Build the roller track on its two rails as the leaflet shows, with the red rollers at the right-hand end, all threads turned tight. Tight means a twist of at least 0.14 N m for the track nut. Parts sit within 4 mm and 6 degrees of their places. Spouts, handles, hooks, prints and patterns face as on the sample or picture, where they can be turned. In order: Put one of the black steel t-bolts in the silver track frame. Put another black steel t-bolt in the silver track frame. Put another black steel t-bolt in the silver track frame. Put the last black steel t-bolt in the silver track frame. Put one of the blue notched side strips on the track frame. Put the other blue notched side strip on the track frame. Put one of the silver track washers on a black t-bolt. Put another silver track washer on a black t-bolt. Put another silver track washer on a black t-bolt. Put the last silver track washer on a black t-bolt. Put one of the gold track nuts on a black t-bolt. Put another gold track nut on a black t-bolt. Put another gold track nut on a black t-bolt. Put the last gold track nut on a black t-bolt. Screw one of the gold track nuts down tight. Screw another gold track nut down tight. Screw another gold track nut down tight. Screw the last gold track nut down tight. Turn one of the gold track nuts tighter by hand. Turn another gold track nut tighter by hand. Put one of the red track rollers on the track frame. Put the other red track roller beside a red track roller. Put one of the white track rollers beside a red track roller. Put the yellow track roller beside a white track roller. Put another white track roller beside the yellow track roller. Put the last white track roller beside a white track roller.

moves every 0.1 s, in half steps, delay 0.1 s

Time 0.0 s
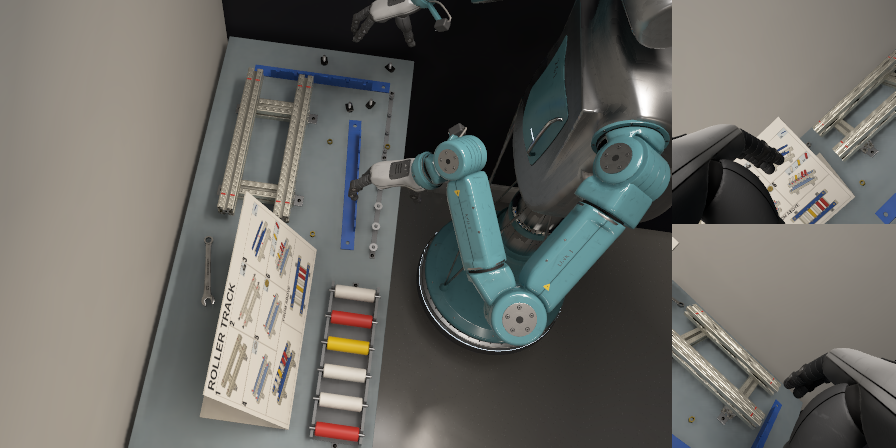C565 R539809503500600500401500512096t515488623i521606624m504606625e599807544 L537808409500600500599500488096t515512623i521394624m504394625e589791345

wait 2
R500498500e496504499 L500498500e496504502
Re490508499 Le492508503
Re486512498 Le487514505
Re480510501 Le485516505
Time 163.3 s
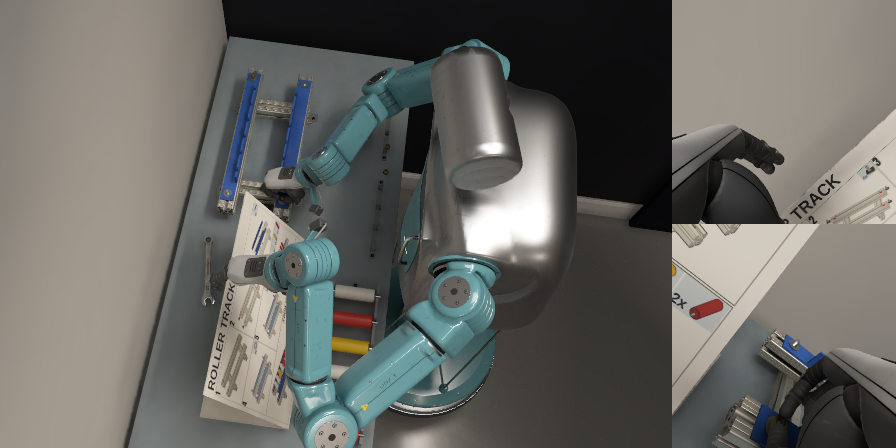C565 R485877440500600500406500533002t518534607i519557607m507545563e544847494 L476807361500600500599500487096t515512623i521394624m504394625e509803301

R500500500500500500500
Rt501505498i500496498
Rt500502499i500499499
Rt500499500i500501500
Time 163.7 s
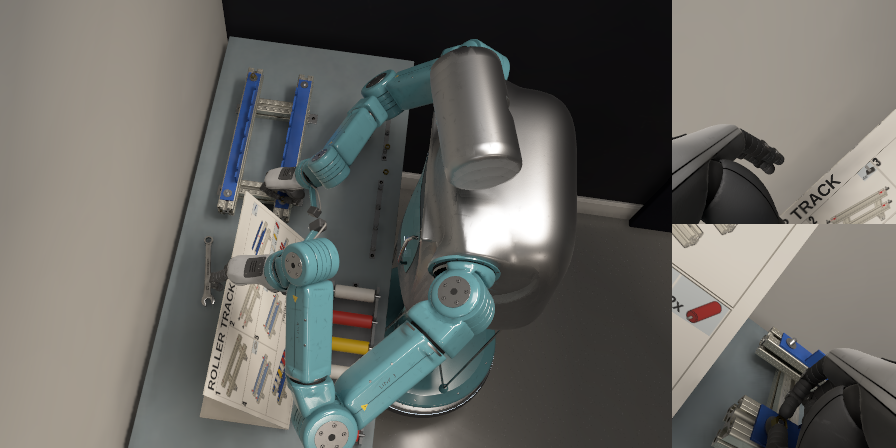C565 R485877440500600500406500534002t518534607i519557607m507545563e544847493 L476807361500600500599500487096t515512623i521394624m504394625e509803301

Ri500501500
Rt500498500i500502500
Rt500497501i500503500
Rt500494499i500507500m500500502
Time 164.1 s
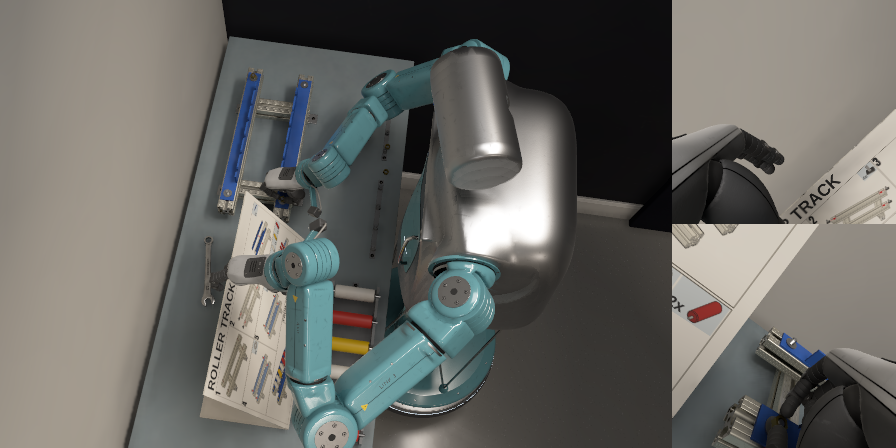C565 R485877440500600500406500534004t518532607i519559607m507545563e544847493 L476807361500600500599500487096t515512623i521394624m504394625e509803301

Ri499506500m500499506
Rt500498499m500498507
Rt499500500m500499507
Rm500500505
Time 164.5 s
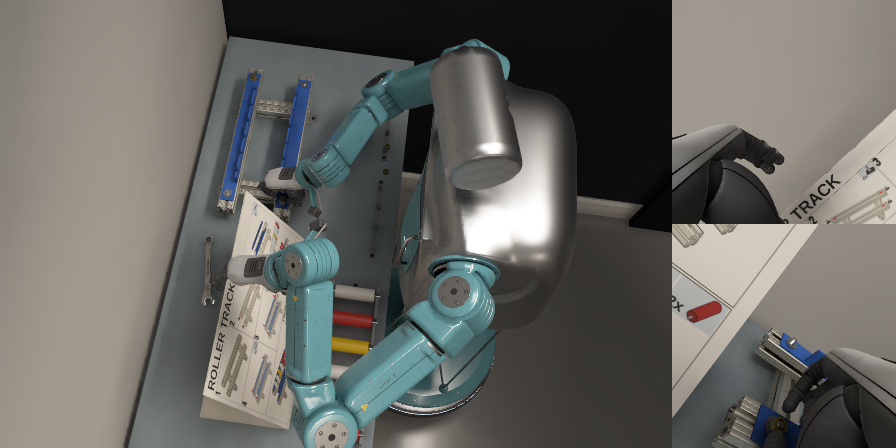C565 R485877440500600500406500534012t518527607i518565607m507544568e544847493 L476807361500600500599500487096t515512623i521394624m504394625e509803301

Rm500500504
Ri500500501
hold
hold
R503482503
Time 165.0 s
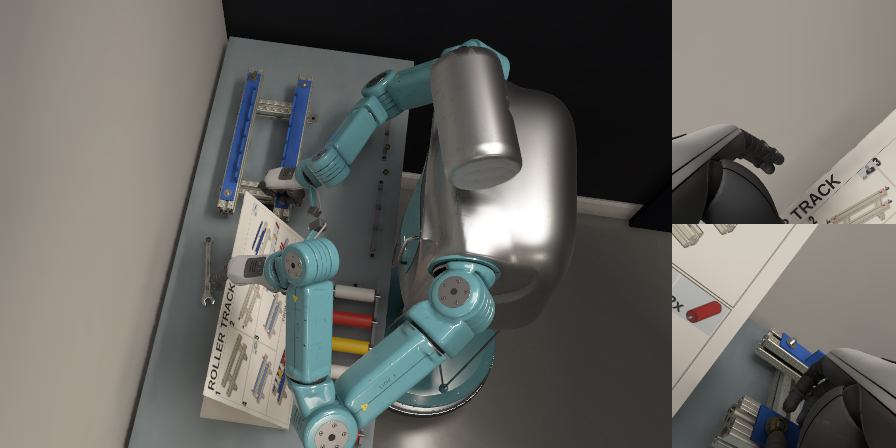C565 R485877440500600500406500534012t517527607i518566608m507543574e544847493 L476807361500600500599500487096t515512623i521394624m504394625e509803301

R509462505500498500500e489488509
R520448513500494500500e492484523
R530446520500488500500
R530456520500488500500
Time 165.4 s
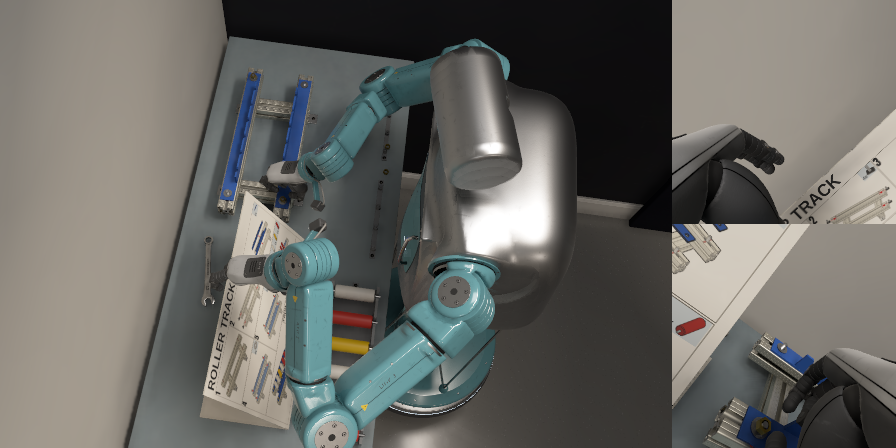C565 R486872441500600500406500533012t517527607i518566608m507543574e542845495 L476807361500600500599500487096t515512623i521394624m504394625e509803300

R525468515500490500500
R514484508
hold
hold
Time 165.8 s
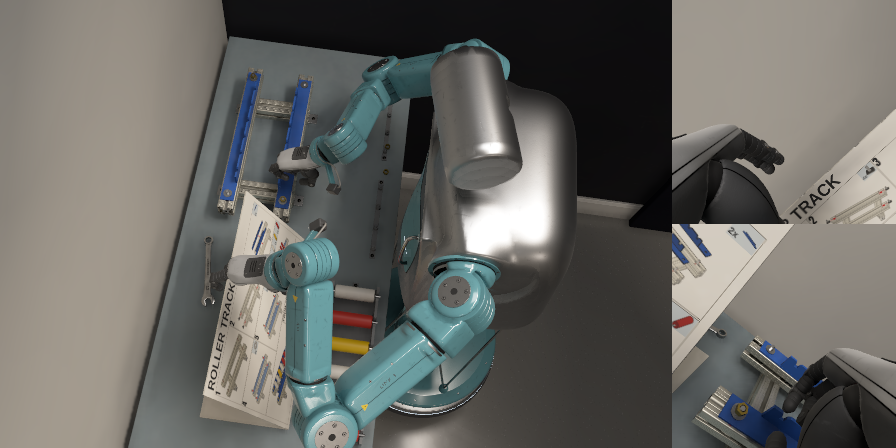C565 R492863444499600500403499526012t517527607i518566608m507543574e544843500 L476807361500600500599500487096t515512623i521394624m504394625e509803300

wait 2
B499499499
B493494490
B483484475
B473474460
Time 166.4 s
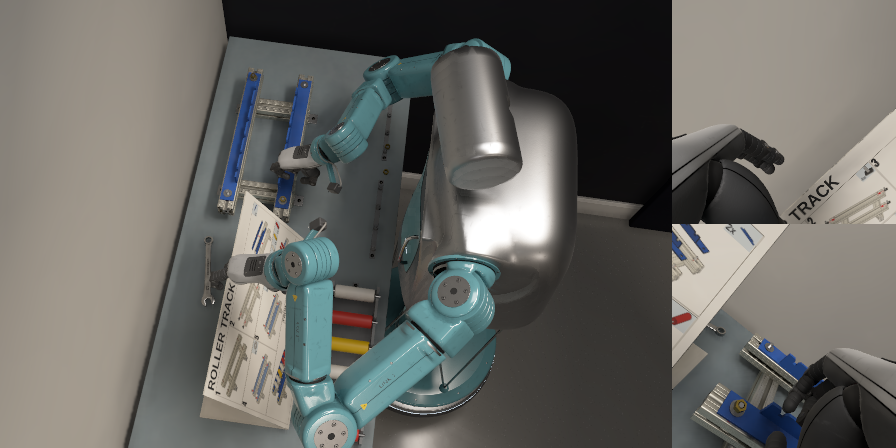C565 R493863446500600500404500527012t517527607i518566608m507543574e546843501 L477808363500600500599500486096t515512623i521394624m504394625e509803302

B465467449
B461465444
B463466446
B469472454
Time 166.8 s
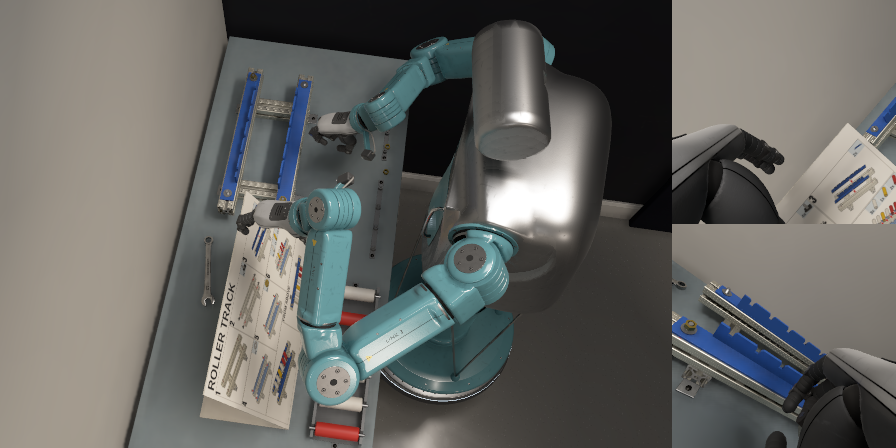C565 R517863471500600500409500541012t517527607i518566608m507543574e577843517 L488807391500600500596500471096t515512623i521394624m504394625e511803326

B479480468
B491491485
R494500497
hold
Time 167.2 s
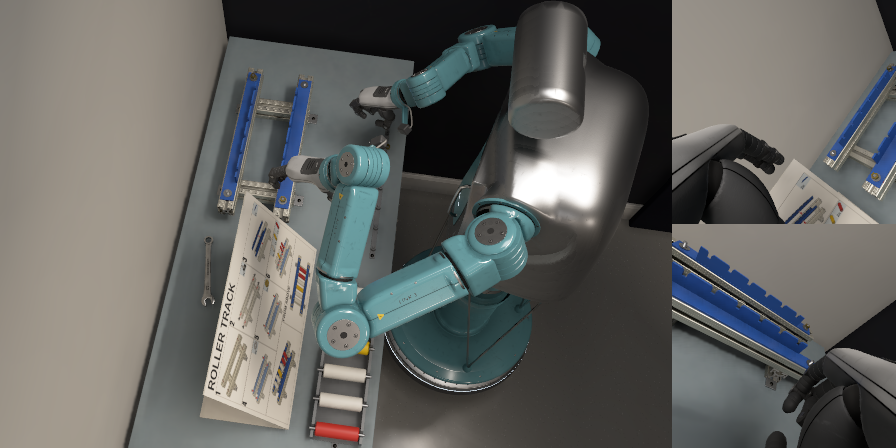C565 R536863486499600500413500550012t517527607i518566608m507543574e600843526 L499807409500600500592500462096t515512623i521394624m504394625e514803342

hold
hold
hold
hold
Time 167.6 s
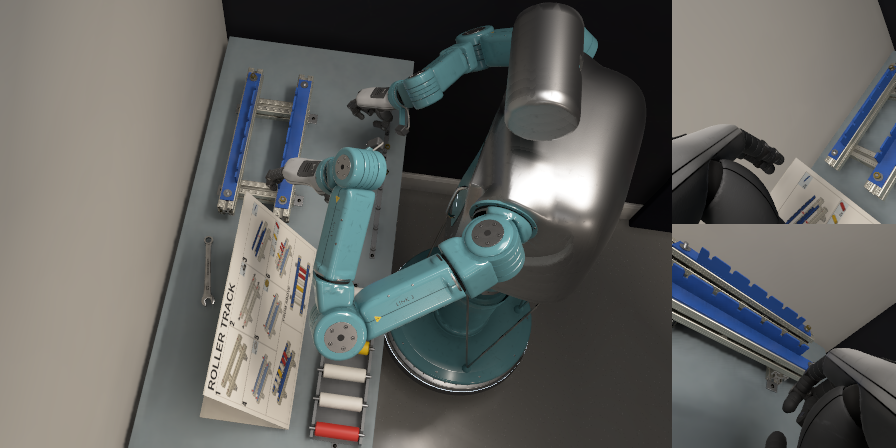C565 R535863485500600500413500550012t517527607i518566608m507543574e599843526 L498807409500600500592500462096t515512623i521394624m504394625e514803342

R513518504500496500500
R530538509500490500500
R546560515500484500500
R554576518500480500500
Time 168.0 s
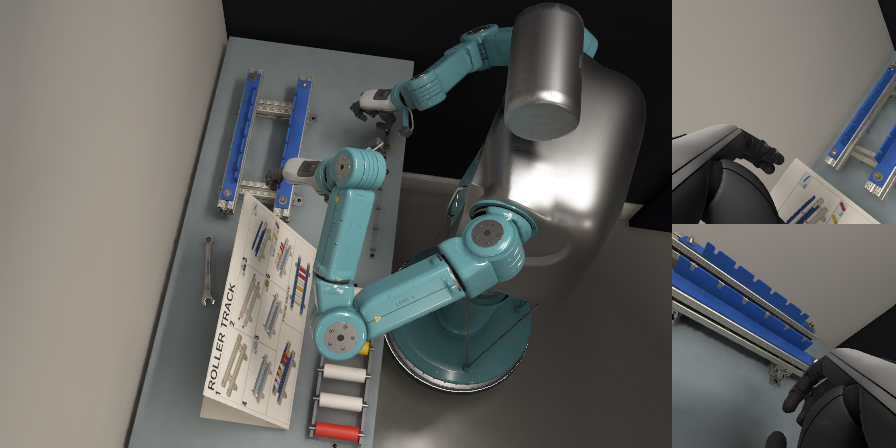C565 R538867486500600500412500547012t517527607i518566608m507543574e604843528 L498807409500600500592500462096t515512623i521394624m504394625e514803342

R560582518500480500500
R557576518500480500500
R544558514500484500500e558478529
R530540509499490499500
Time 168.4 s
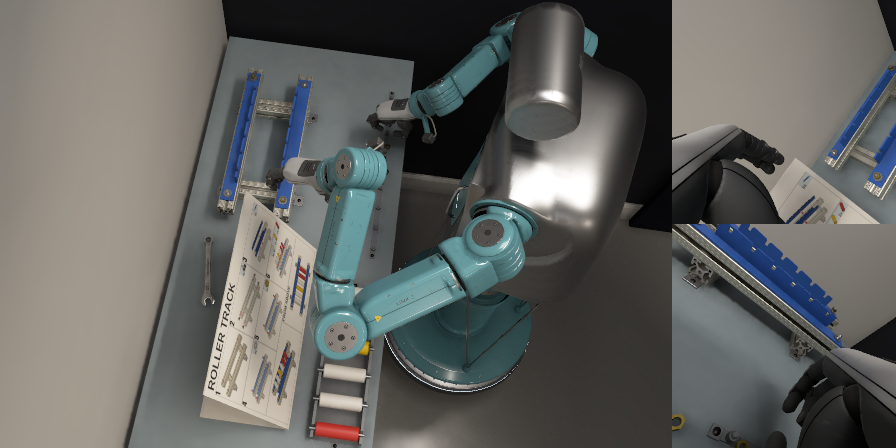C565 R548881490500600500406500535012t517527607i518566608m507543574e623842536 L498807409500600500592500462096t515512623i521394624m504394625e514803342

R514520505
R504506501500498500500
R500500500
hold
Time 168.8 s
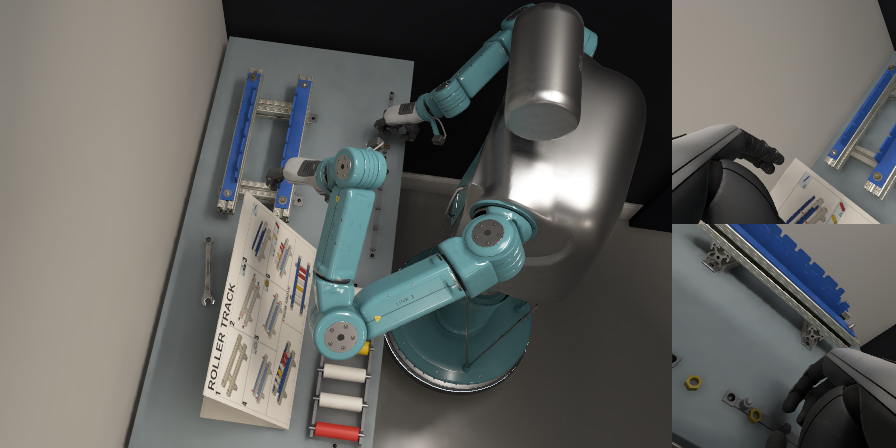C565 R553888491500600500404500529012t517527607i518566608m507543574e627839538 L498807409500600500592500462096t515512623i521394624m504394625e514803342

hold
hold
R497500500
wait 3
R486518495500498500500
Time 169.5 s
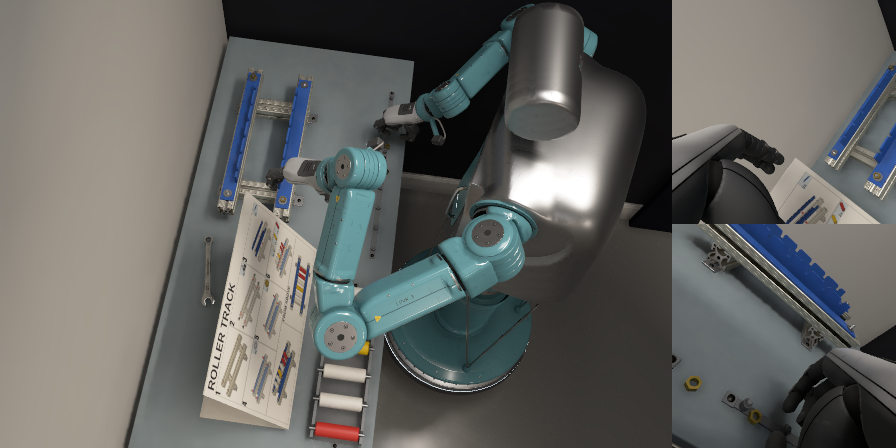C565 R553889491500600500404500529012t517527607i518566608m507543574e627839538 L498807409500600500592500462096t515512623i521394624m504394625e514803342

R471534490
R476538491500498500500
R488534495
R497532497
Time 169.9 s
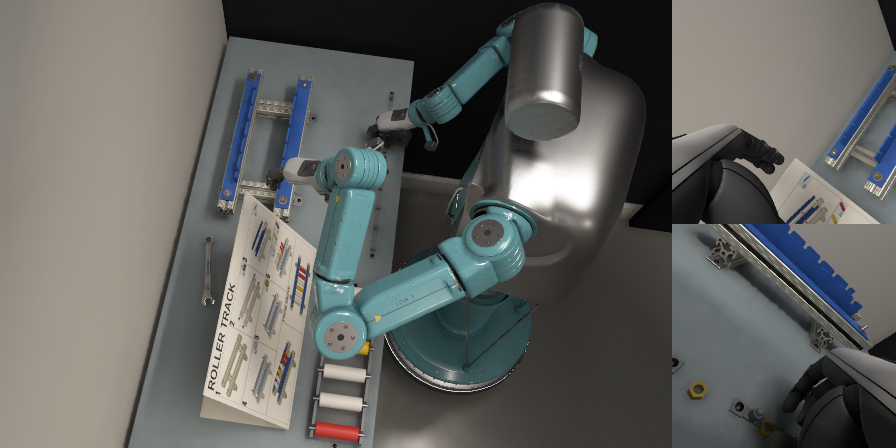C565 R549894490500600500404500528012t517527607i518566608m507543574e625842535 L498807409500600500592500462096t515512623i521394624m504394625e514803342

R500530500
R500520500
hold
Ri500501501
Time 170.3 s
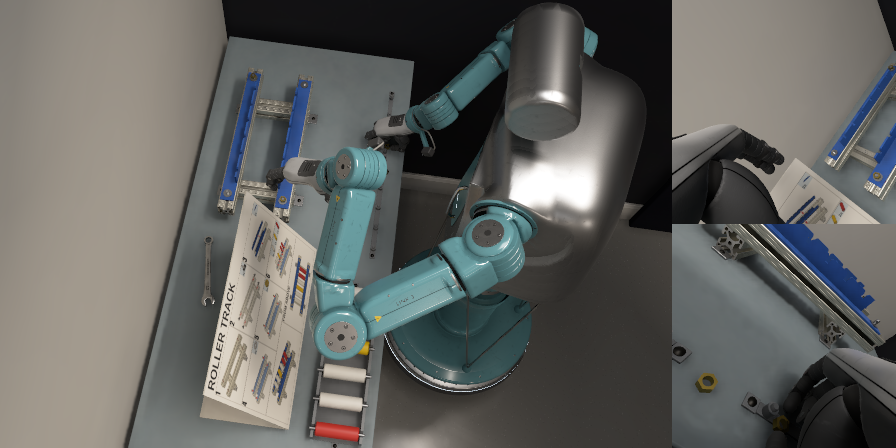C565 R548899490500600500404500527011t517528606i518565607m507543574e625843534 L498807409500600500592500462096t515512623i521394624m504394625e514803342

Rt501500500
Rt501503500i500498501
Rt501505500i500496501
hold
Ri500496500
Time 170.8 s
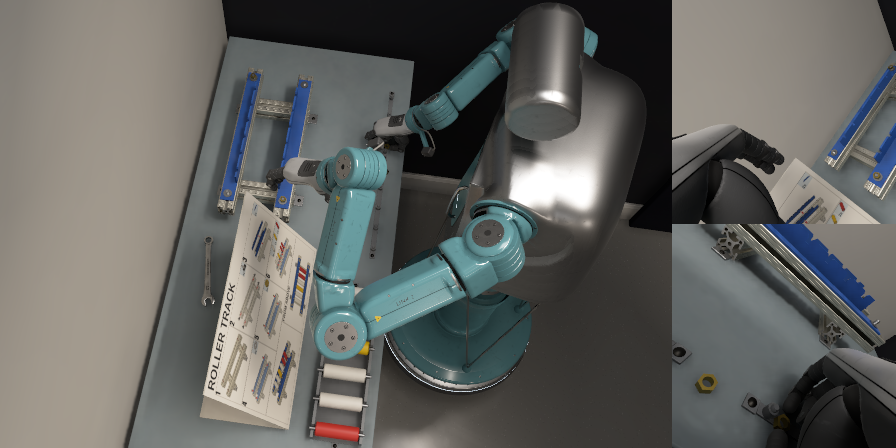C565 R548899490499600500404499527008t517530606i518563607m507543574e625843534 L498807409500600500592500462096t515512623i521394624m504394625e514803342

Rt500502500i500496500
Ri501496501
Rt500502500i500496501
Rt500499500i500500501
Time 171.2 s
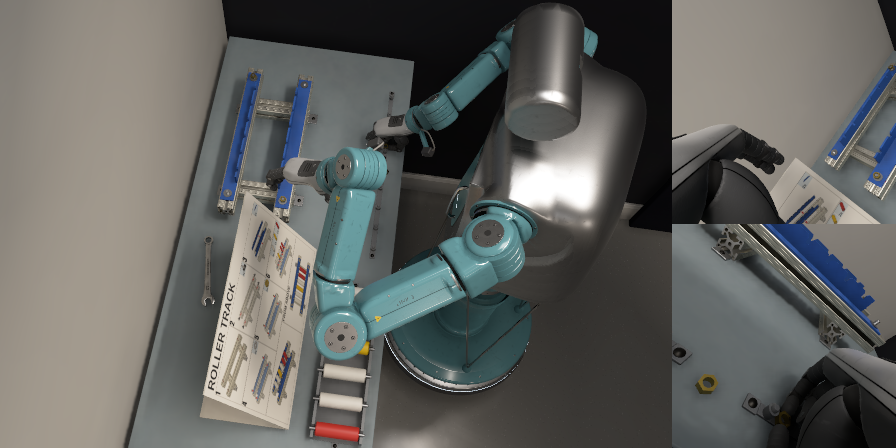C565 R548899490499600500404499527003t518533606i518559607m507543574e625843534 L498807409500600500592500462096t515512623i521394624m504394625e514803342

Rt500502499i500499499m500500498
Rt501504498i501497498m500500497
R504506501m500500497
R504502501t501505498i501495499m500500497
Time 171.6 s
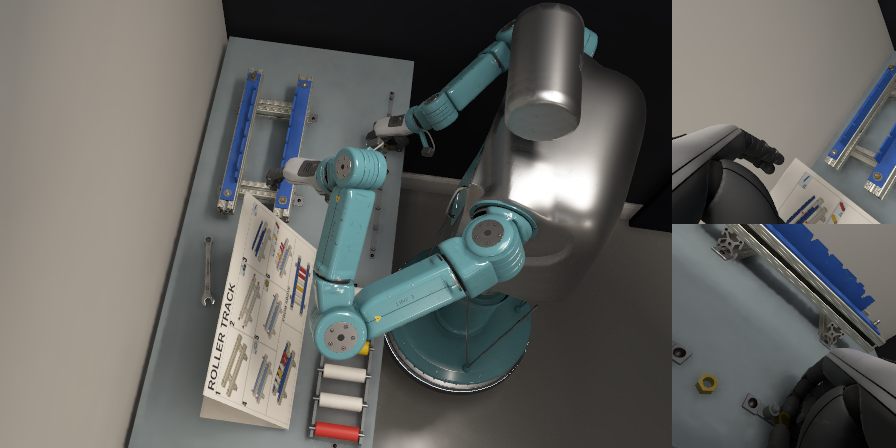C565 R548899490499600500404499527002t518534606i519559606m507543572e625843534 L498807409500600500592500462096t515512623i521394624m504394625e514803342

R503496500m500500497
R503492500m500500497
R501484501m500500497
R490472507500496500500t500503499i501494497m500500497
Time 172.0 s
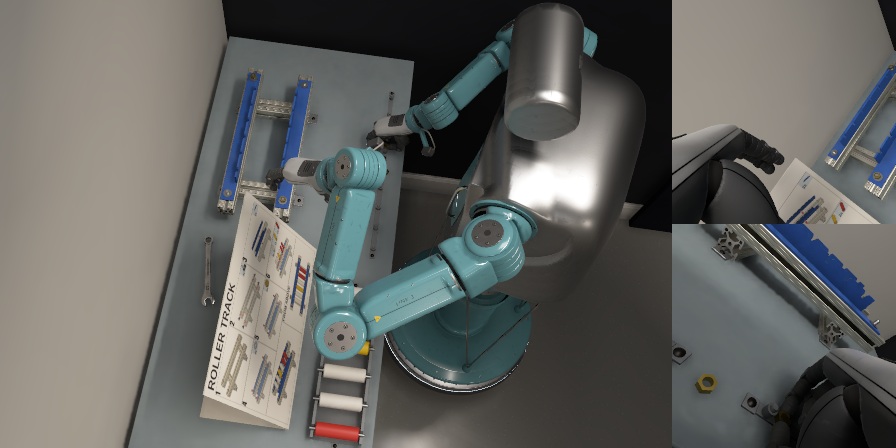C565 R548899490500600500404500527001t518535605i519559608m507543568e625843534 L498807409500600500592500462096t515512623i521394624m504394625e514803342

R475462518500490500500t500504499i501494497m500500497
R450456536500480500500e467462535
R428456548500472500500m500501498e458450540
R417456557500470500500e455448537
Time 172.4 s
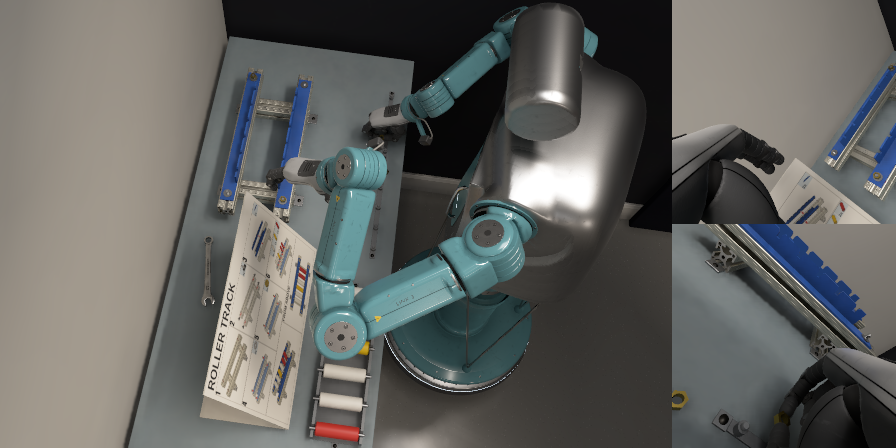C565 R543891493500600500402500520001t518534606i519558607m507543565e622839538 L498807409500600500592500462096t515512623i521394624m504394625e514803342

R414454560500468500500
R413454561500468500500t501505498m500501499
R414454560499468501500
R416454558499468501500
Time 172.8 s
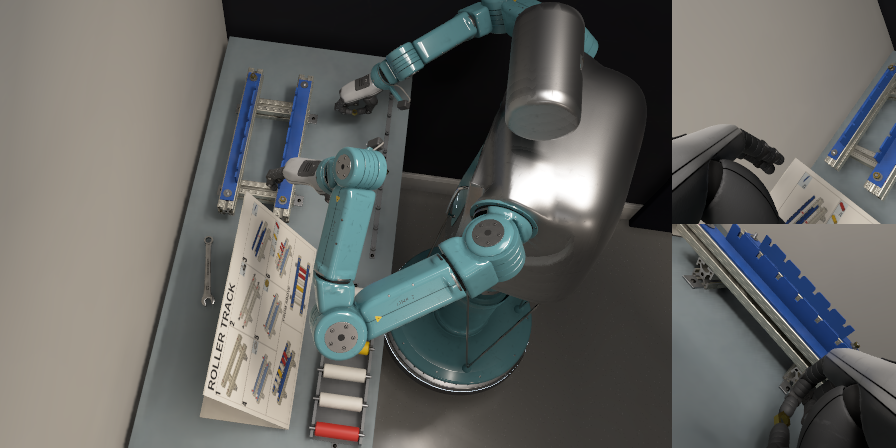C565 R527883504500600501400500500001t518534606i519558607m507544564e611828545 L498807409500600500592500462096t515512623i521394624m504394625e514803342

R416454558500468500500
R419458555500468500500
R425466551500472500500
R442482542500478500500
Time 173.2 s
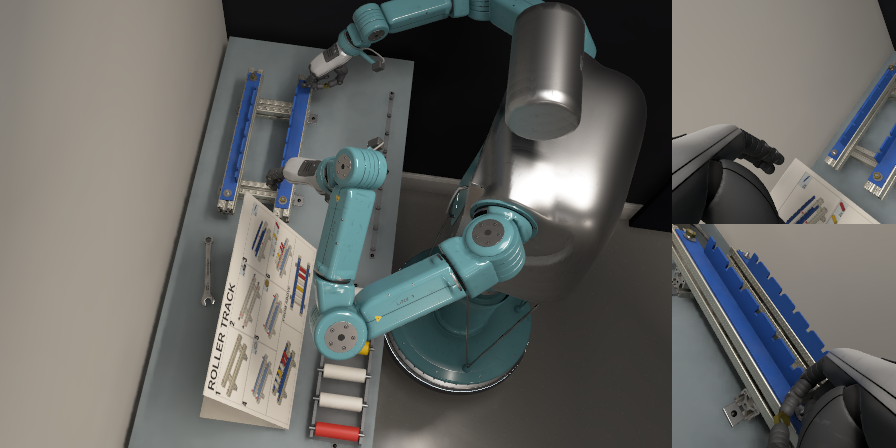C565 R507872518500600500404500473002t518534606i519558607m507545563e598820546 L498807409500600500592500462096t515512623i521394624m504394625e514803342

R459496530500482500500
R477504516
R492502506
R500502500501500501500
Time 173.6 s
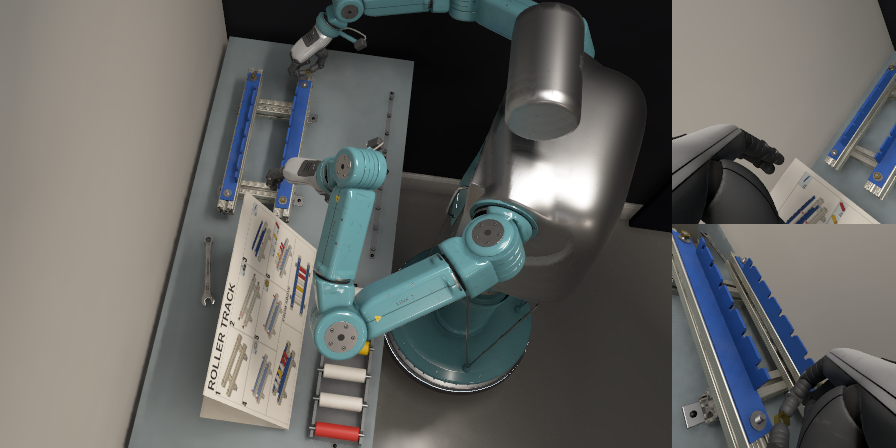C565 R497870524501600500408500461002t518534606i519558607m507545563e589817542 L498807409500600500592500462096t515512623i521394624m504394625e514803342

R503500500
hold
hold
hold
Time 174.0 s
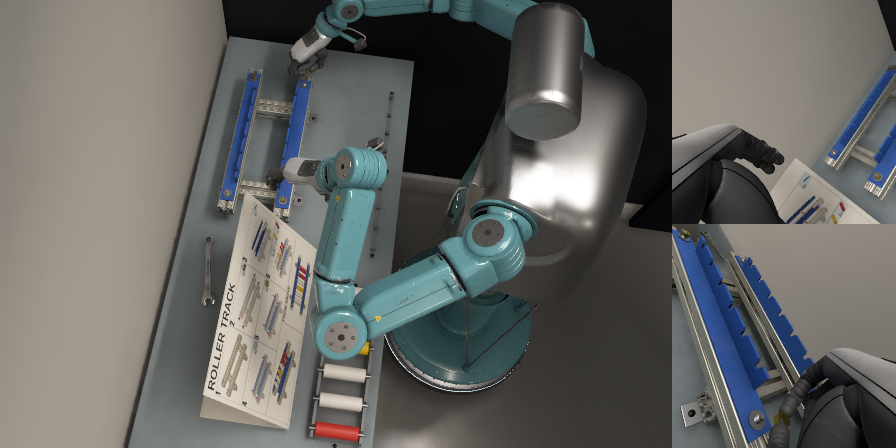C565 R497870525500600500408500461002t518534606i519558607m507545563e589817542 L498807409500600500592500462096t515512623i521394624m504394625e514803342

hold
R510490510500510500500
R521482522500522500500
R538498535500538500500
R547526544500548500500
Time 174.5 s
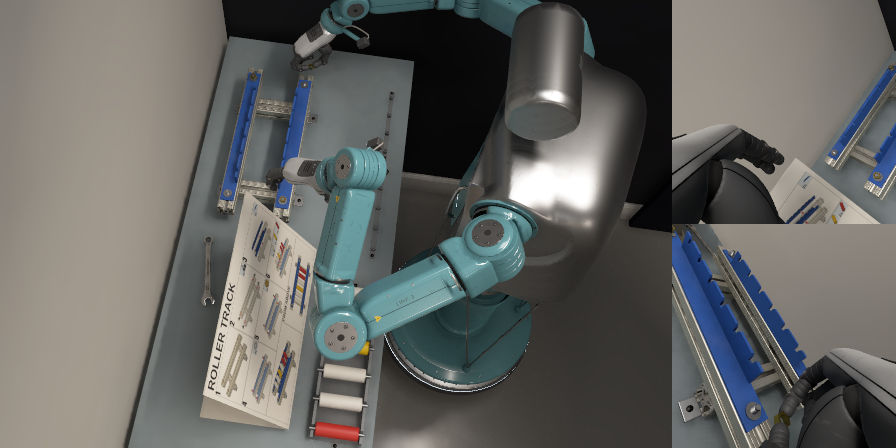C565 R500868528500600500404500472002t518534606i519558607m507545563e592816544 L498807409500600500592500462096t515512623i521394624m504394625e514803342

R544560541500546500500
R537584534500540500500
R529594527500530500500e525532493
R522592520500522500500
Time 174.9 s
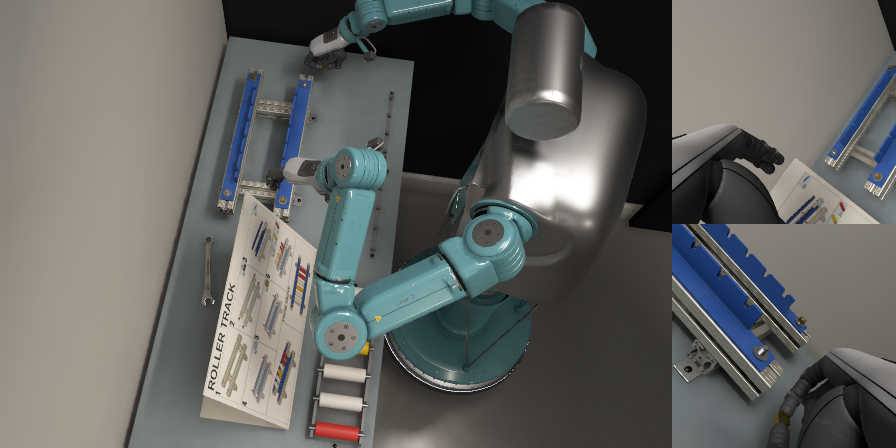C565 R509882536500600500400500504002t518534606i519558607m507545563e603821547 L498807409500600500592500462096t515512623i521394624m504394625e514803342

R513576512500514500500
R507556504500508500500
R501534501
R500520500
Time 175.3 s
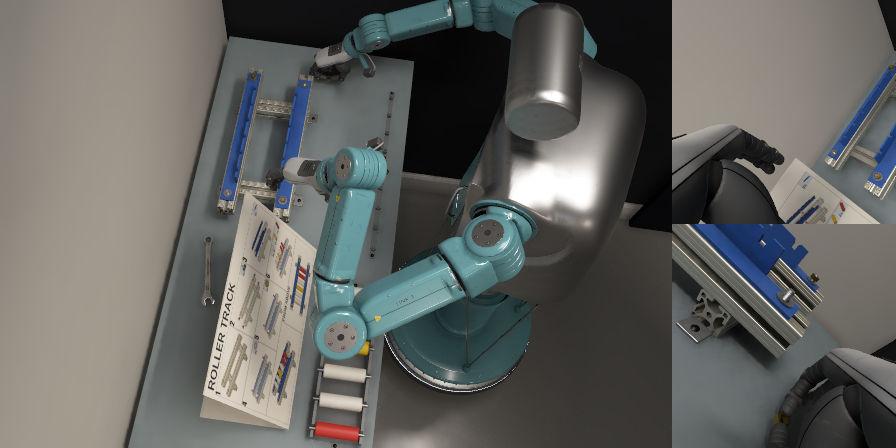C565 R511896538500600500401500513002t518534606i519558607m507545563e604827544 L498807409500600500592500462096t515512623i521394624m504394625e514803342

R500514500
R500512500
R500508500
hold
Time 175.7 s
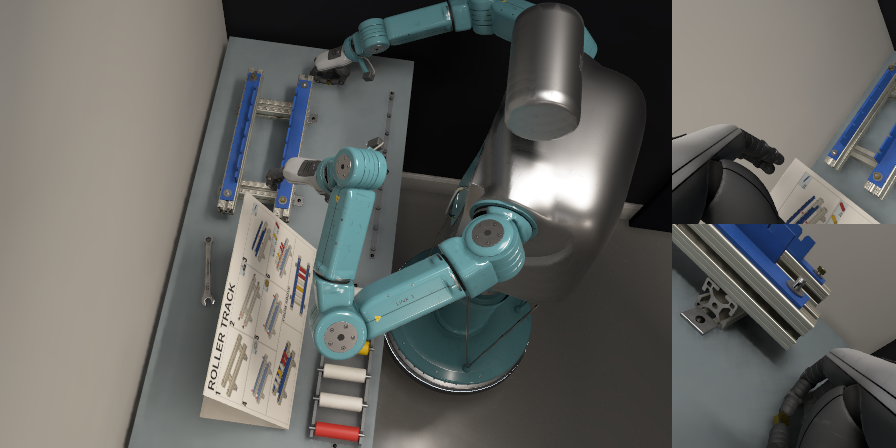C565 R511899538500600500401500513002t518534606i519557607m507545563e604828543 L498807409500600500592500462096t515512623i521394624m504394625e514803342

hold
Rt501503499i500497499
Rt500501500i500499500
Rt500499500i500501500
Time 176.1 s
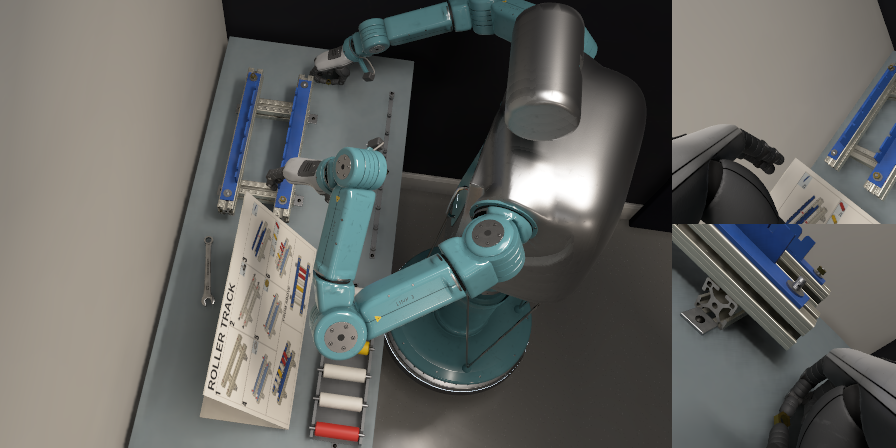C565 R511899538500600500401500513002t518534606i519557607m507545563e604829543 L498807409500600500592500462096t515512623i521394624m504394625e514803342

Rt500498500i500502500
Rt500497500i500502500
R500502500t500497500i500503500
Rt500494501i499508501m500499504
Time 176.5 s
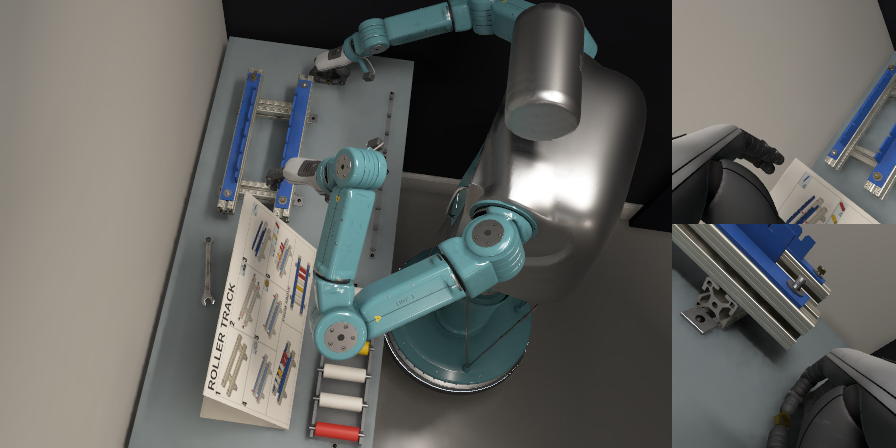C565 R511899538500600500401500513005t518532606i519559606m507545563e604829543 L498807409500600500592500462096t515512623i521394624m504394625e514803342

Rt499494501i498509501m500500506
Rt499494501i498508501m500500506
Ri498505501m499500506
Rt500500501i499502501m499499506
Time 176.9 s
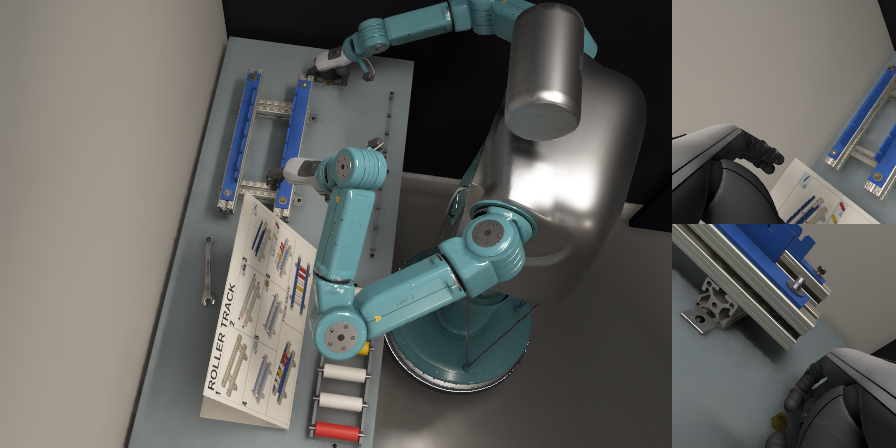C565 R511899538500600500401500513015t517526606i517567607m507545569e604829543 L498807409500600500592500462096t515512623i521394624m504394625e514803342

Rt500502499i500499500m500499504
Rt500505498i500496499m500500499
R500502500t501506498i501494498m500500497
R504490501i501495499m500500497
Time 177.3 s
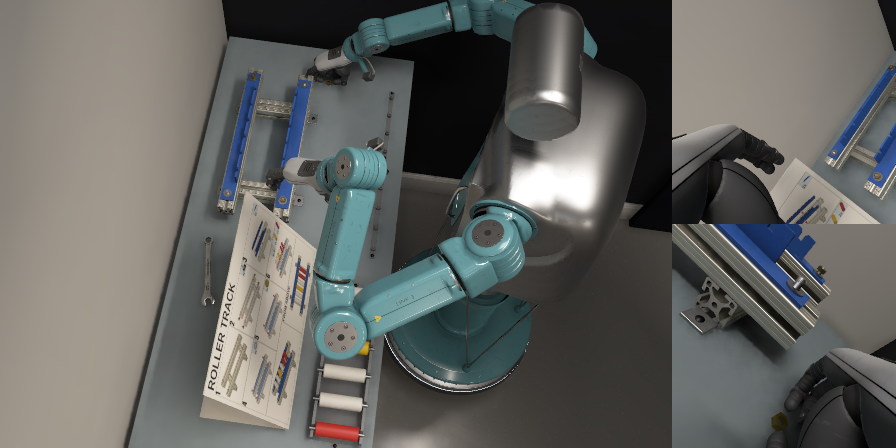C565 R511899538500600500401500513011t517528605i518566606m506544572e604829542 L498807409500600500592500462096t515512623i521394624m504394625e514803342

R507468504t500503500m500500497
R513454509t499497502i499503502m500500502
R519450515t500496502m500499503
R517462514
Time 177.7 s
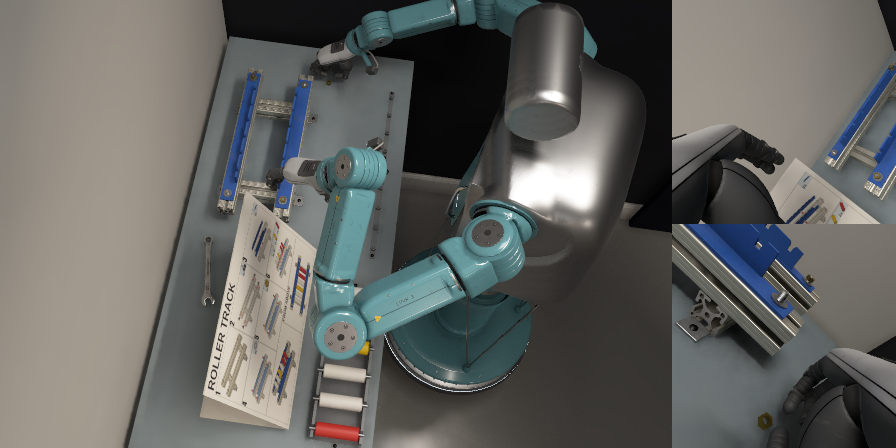C565 R513894539500600500401500513007t517531605i518563606m506544570e606826545 L498807409500600500592500462096t515512623i521394624m504394625e514803342

R509480505m500500502
hold
hold
hold
hold
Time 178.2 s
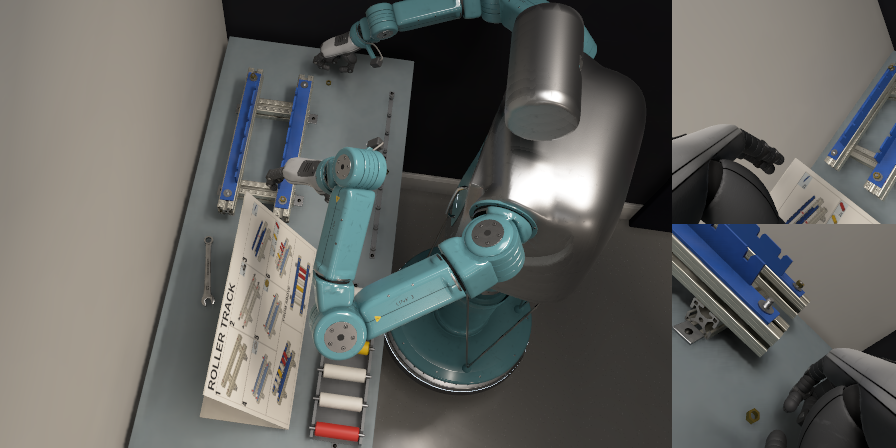C565 R515889541500600500401500513011t518528607i517566608m506543574e609824547 L498807409500600500592500462096t515512623i521394624m504394625e514803342

Re505518488
Re508534480
Re509540476
Re508538474
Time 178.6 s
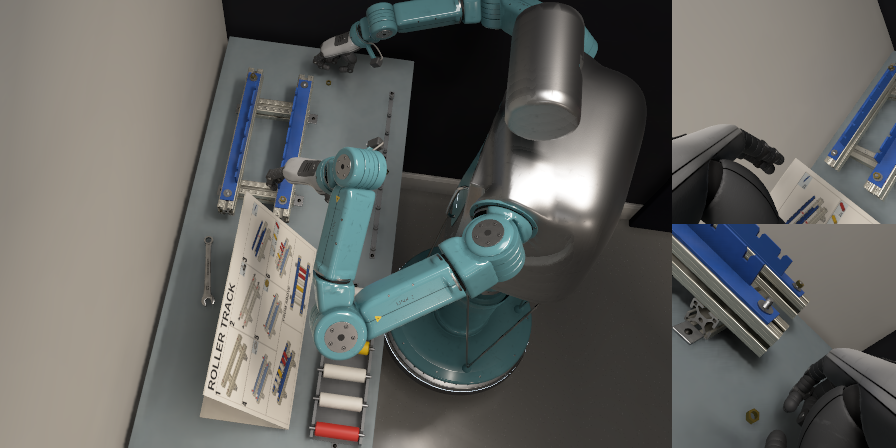C565 R515889541500600500401500513011t518528607i517566608m506543574e610827545 L498807409500600500592500462096t515512623i521394624m504394625e514803342

Re505538472
Re502538469
Re502534469
hold
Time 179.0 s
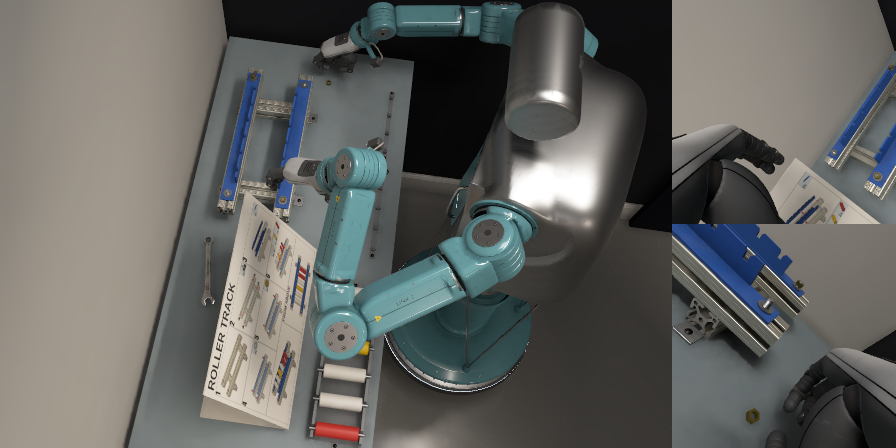C565 R515889541500600500401500513011t518528607i517566608m506543574e611835539 L498807409500600500592500462096t515512623i521394624m504394625e514803342

hold
hold
R497494500499488501500
R496490502499476501500
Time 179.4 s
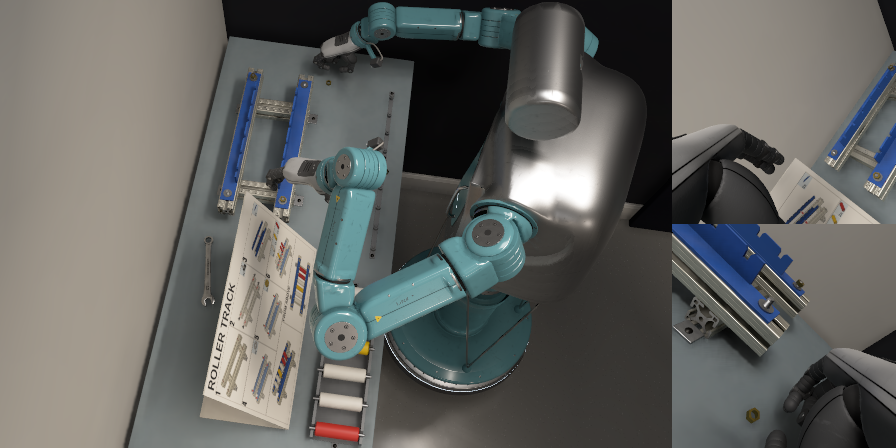C565 R515889541500600500401500513011t518528607i517566608m506543574e611838537 L498807409500600500592500462096t515512623i521394624m504394625e514803342

R494496503500472500500
R496506502500476500500
R497506500500484500500
R500504500500494500500
